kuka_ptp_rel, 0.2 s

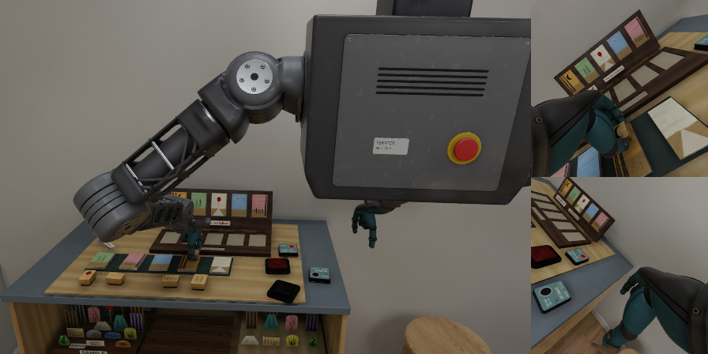R joints 49 42 -95 119 11 -64 75, 394 -60 123, -1 0 -100, 94 34 -1, 53, tips 15 0 124, 15 93 125, 6 44 74, -10 40 66. L joints -27 50 -1 99 37 -32 15, 397 461 41, 0 0 -100, -100 -1 0, 24, tips 15 -27 124, 25 -65 125, 7 -66 125, -10 -44 56. Torso joints 592. Base. Camera -620 209 652, 95 3 -33, 4 -100 2

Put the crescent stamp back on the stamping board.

R: PTP_REL {A1 -0.02, A2 -0.16, A3 0.02, A4 -0.08, A5 -0.01, A6 -0.04, A7 0.05}
R: GRIP(53.3)
L: PTP_REL {A1 -1.73, A2 1.27, A3 1.86, A4 2.15, A5 0.70, A6 -1.03, A7 0.70}
L: GRIP(8.9)
